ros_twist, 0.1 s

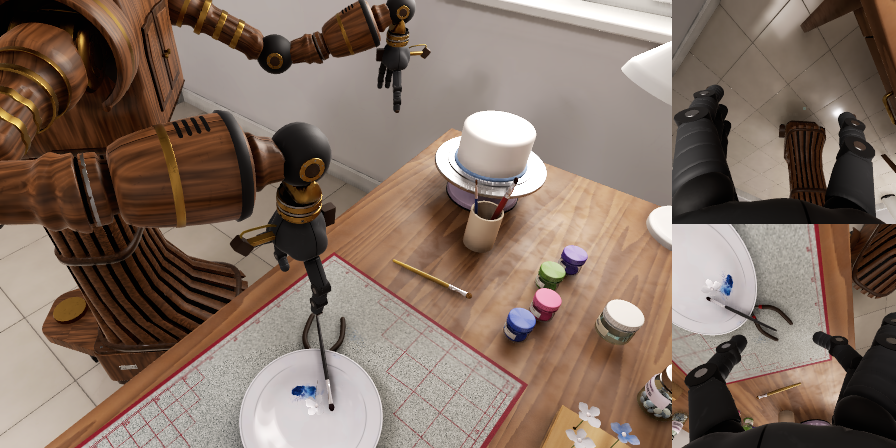R 414 -493 139, -6 0 -100, -50 87 3, 78, tips 0 -54 145, 23 103 129, 0 41 143, -23 103 129. L 700 235 87, 0 0 -100, 0 -100 0, 126, tips 0 76 145, 23 -74 147, 0 -74 147, -23 -74 147. Camera 431 -948 668, 7 74 -67, 100 -9 1

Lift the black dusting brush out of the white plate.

right_twist: {linear: {x: 0.002, y: -0.068, z: -0.048}, angular: {x: 0.02, y: 0.05, z: 0.64}}
right_gripper: {position: 0.060}
right_thumb: {thumb_x: 0.000, thumb_y: 0.032, thumb_z: -0.010}
right_index: {index_x: 0.000, index_y: 0.000, index_z: 0.000}
right_middle: {middle_x: 0.000, middle_y: -0.039, middle_z: -0.017}
right_ring: {ring_x: 0.000, ring_y: 0.000, ring_z: 0.000}
left_twist: {linear: {x: 0.000, y: -0.001, z: 0.000}, angular: {x: 0.00, y: 0.00, z: 0.00}}
left_gripper: {position: 0.126}
left_thumb: {thumb_x: 0.000, thumb_y: 0.000, thumb_z: 0.000}
left_index: {index_x: 0.000, index_y: 0.000, index_z: 0.000}
left_middle: {middle_x: 0.000, middle_y: 0.000, middle_z: 0.000}
left_ring: {ring_x: 0.000, ring_y: 0.000, ring_z: 0.000}
